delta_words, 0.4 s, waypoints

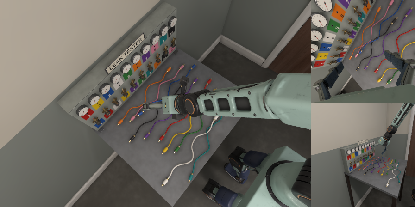R -47 744 281, -43 85 31, 90 39 18, 138. Base. Camera 938, -9 93 36, 100 10 0

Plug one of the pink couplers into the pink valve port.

R right 82 down 19 away 59 tipaway 25 cw 4 tipright 8 B500500500
